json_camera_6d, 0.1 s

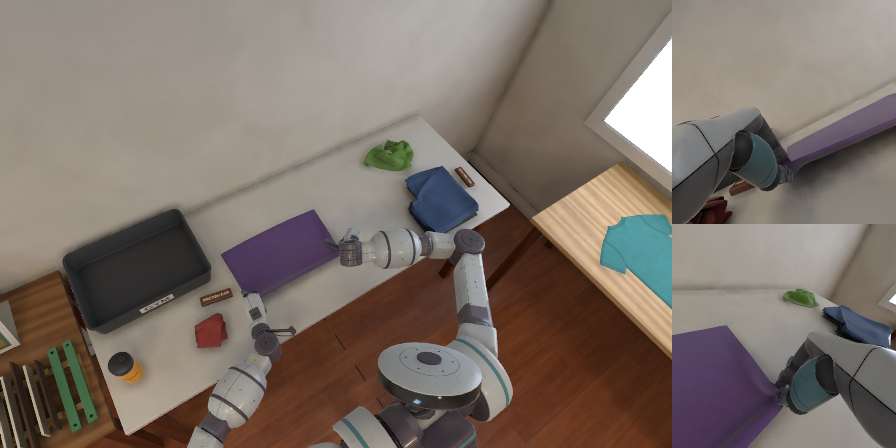R 26 99 1737, -29 41 86, 48 -72 50, 0, tips 22 47 153, 30 64 155, 6 58 154. L -317 277 1586, -31 -10 94, 37 90 22, 0, tips 20 -44 154, 26 -61 154, 7 -58 153. Base. Camera 1546, 8 -54 -84
{"right": {"position": [0.026, 0.099, 1.737], "rotation": [-0.831, -0.556, -0.010, 0.477, -0.721, 0.502], "gripper": 0.000, "thumb": [0.022, 0.047, 0.153], "index": [0.030, 0.064, 0.155], "middle": [0.006, 0.058, 0.154]}, "left": {"position": [-0.317, 0.277, 1.586], "rotation": [0.875, -0.420, 0.241, 0.372, 0.901, 0.222], "gripper": 0.000, "thumb": [0.020, -0.044, 0.154], "index": [0.026, -0.061, 0.154], "middle": [0.007, -0.058, 0.153]}, "base": [0.000, 0.000, 0.000]}

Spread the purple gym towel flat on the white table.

{"right": {"position": [0.027, 0.102, 1.738], "rotation": [-0.833, -0.553, -0.002, 0.477, -0.720, 0.505], "gripper": 0.000, "thumb": [0.025, 0.074, 0.142], "index": [0.029, 0.046, 0.147], "middle": [0.006, 0.052, 0.150]}, "left": {"position": [-0.316, 0.281, 1.587], "rotation": [0.871, -0.424, 0.247, 0.369, 0.898, 0.240], "gripper": 0.001, "thumb": [0.024, -0.075, 0.142], "index": [0.028, -0.043, 0.147], "middle": [0.007, -0.053, 0.150]}, "base": [0.000, 0.000, 0.000]}
